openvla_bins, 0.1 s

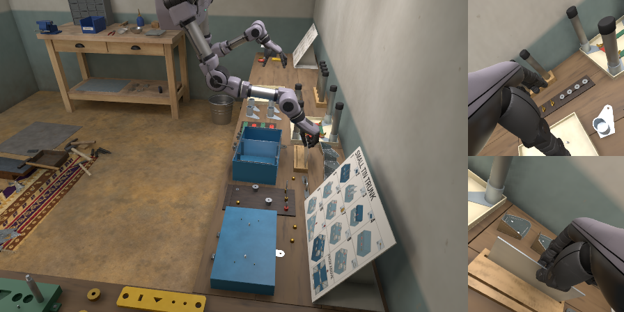R 327 -52 1421, -1 83 55, 99 9 -12, 0, tips 15 38 124, 21 52 126, 5 52 125, -11 41 66, -27 38 59. L 231 -521 1844, 0 84 55, -99 -7 11, 96, tips 15 12 123, 26 -105 124, 5 -106 125, -16 -106 122, -40 -102 103. Base. Camera 1623, 0 -84 -55

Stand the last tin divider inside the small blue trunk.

128 128 128 128 128 128 0 129 135 124 128 124 126 128 125 126 128 128 128 128 128 128 128 128 128 128 128 128 255 128 128 128 128 128 128 128 128 128 128 128 128 128 128 128 128 128 128
